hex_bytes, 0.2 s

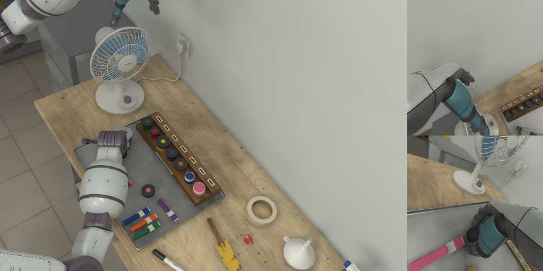R -164 1347 919, 0 100 0, 24 0 97, 48, tips 21 24 153, 34 92 154, 9 93 154. L -116 790 1045, 0 100 0, -80 0 -60, 119, tips 21 14 152, 30 -130 154, 6 -130 154. Base. Camera 1371, 9 79 60, 99 -12 0

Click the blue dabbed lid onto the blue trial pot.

7F77FE80A8008008009CE80080D804800800800800800800800800800800800800000800800800800800800800800800800800800
